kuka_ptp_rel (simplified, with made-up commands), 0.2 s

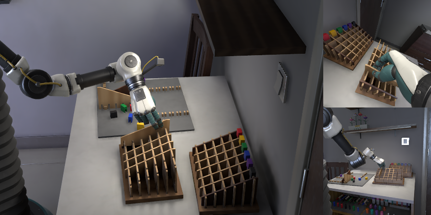R joints 26 28 64 -19 -88 117, 461 -597 135, 29 -22 -93, -53 -84 3, 0, tips 17 39 124, 24 53 125, 7 54 125, -10 43 56, -22 42 51. Torso joints 442. Base. Camera -383 -1709 1067, 52 67 -53, 79 -62 -1

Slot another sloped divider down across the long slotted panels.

PTP_REL {A1 0.13, A2 0.03, A3 -0.06, A4 0.00, A5 -0.03, A6 -0.08}
GRIP(0.4)
SET_thumb({thumb_x -2.3, thumb_y -11.5, thumb_z 4.4})
SET_index({index_x 1.4, index_y 6.4, index_z 3.2})
SET_middle({middle_x 0.3, middle_y 5.6, middle_z 3.1})
